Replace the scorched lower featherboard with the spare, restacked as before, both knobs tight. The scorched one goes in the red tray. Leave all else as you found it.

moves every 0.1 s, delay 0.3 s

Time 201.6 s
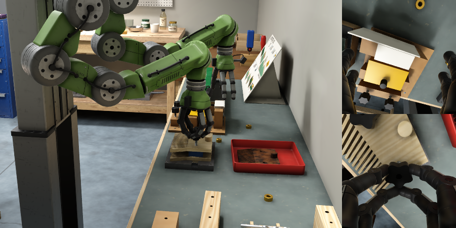C519 R519633581500600499581500441023t518481646i518520646m482506642r482494642e454583542 L552623674500600500520500402126t518574647i518426647m482426647r482574647e483583645

R499504499
R499504499
R499503499
R499503499t500516494i499476491m500492496r500508496
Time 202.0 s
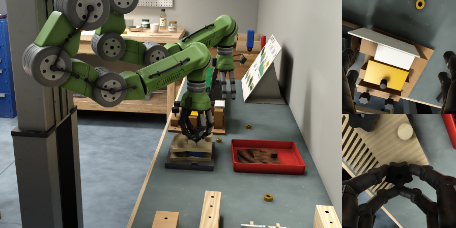C519 R519634581500600499581500441023t518481646i518520646m482506642r482494642e454584542 L552623674500600500520500402126t518574647i518426647m482426647r482574647e483583645

R499504499i499476491
R499504499i499476491
Ri499476490
Ri499477491
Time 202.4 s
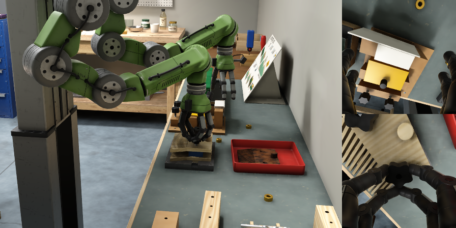C519 R520636581500600499581500441023t518481646i518520646m482506642r482494642e454585542 L552623674500600500520500402126t518574647i518426647m482426647r482574647e483583645

Rt500516494i499478491
Ri499478491m500493496r500507496
R498500500500511500500t500515494i499478491
R497500501500530500500i499478491
R496500502500545500500t500516494i499478491
R496500504500553500500t500517493i499476490m500491496r500509496
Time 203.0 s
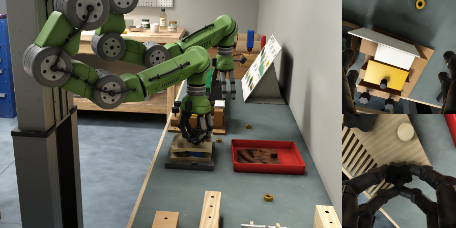C519 R520637581500600499581500441023t519480646i518519647m482506642r482494642e454585542 L552623674500600500520500402126t518574647i518426647m482426647r482574647e483583645

R497500504500556500500i499476490
R498500505500556500500i499475489
R499500505500556500500i499476489
R500500505500556500500i498475490
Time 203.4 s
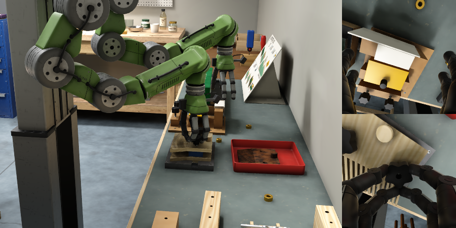C519 R519637582500600500544500410023t519480646i518519647m482506641r482494642e454588542 L552623674500600500520500402126t518574647i518426647m482426647r482574647e483583645

R501500504500556500500i498476490
R502500504501556500500i498475490
R503500503501556500500i498475490
R504500502500556500500i498475490
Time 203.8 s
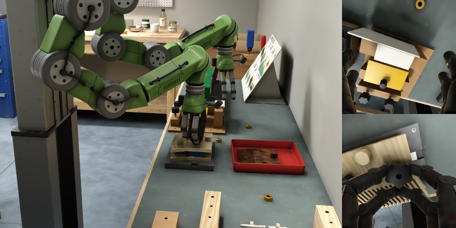C519 R519637584500600500453499412023t518481646i518520647m482506642r482494642e456593544 L552623673500600500520500402126t518574647i518426647m482426647r482574647e483583645

R504500502500555500500i498475489e505503504
R504500501500556500500i498475489e504500502
R505500499500556500500i498475489e505502502 Le501499500
R505500498500556500500i498475489r500510495e504502501
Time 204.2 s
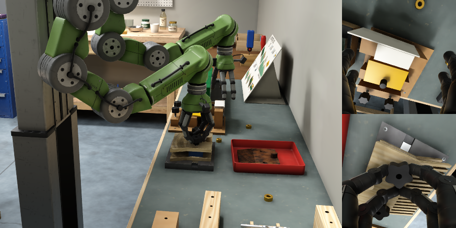C519 R520637586500600500403500476023t519481646i518520647m482506642r482494642e459597545 L552623673500600500520500402126t518574647i518426647m482426647r482574647e483583645

R504500497500556500500i498475489m500490495
R504500496500556500500t500517493i498475489e501501500
R503500496500556499500i498475489e499499499
R502500495500556499500i498475489e498499498
